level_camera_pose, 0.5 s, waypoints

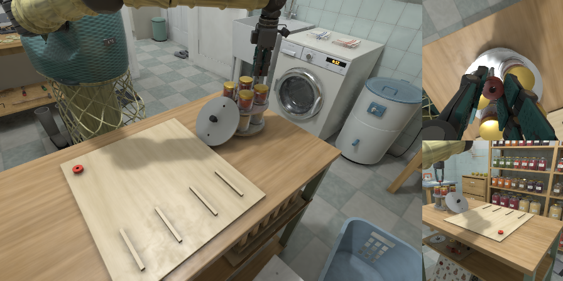R 193 341 811, 0 100 0, -1 0 -100, 25. Base. Camera 565, 2 65 76, 100 -3 0
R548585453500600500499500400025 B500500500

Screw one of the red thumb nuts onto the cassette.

R548586453500600500499500400020
